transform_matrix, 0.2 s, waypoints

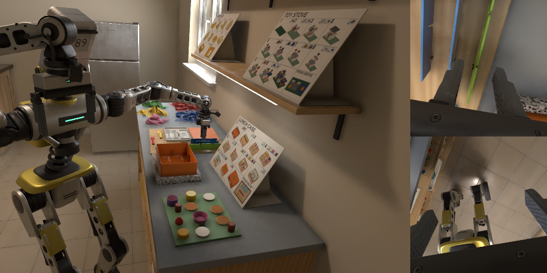R 421 -198 453, 0 0 -100, 0 -100 0, 110. L 206 709 93, 0 0 -100, 72 -69 0, 37. Base. Camera 1041 -544 697, -51 78 -37, 82 57 7
right matrix: 1.000 -0.001 0.000 0.421 -0.001 -1.000 0.001 -0.198 0.000 -0.001 -1.000 0.453; gripper: 0.110
left matrix: 0.690 0.724 0.003 0.206 0.724 -0.690 0.000 0.709 0.002 0.003 -1.000 0.093; gripper: 0.037
base: 0.000 0.000 0.000

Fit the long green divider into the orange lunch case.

right matrix: 1.000 -0.001 0.000 0.422 -0.001 -1.000 0.001 -0.198 0.000 -0.001 -1.000 0.453
left matrix: 0.691 0.723 0.002 0.219 0.723 -0.691 -0.001 0.722 0.001 0.002 -1.000 0.070; gripper: 0.033
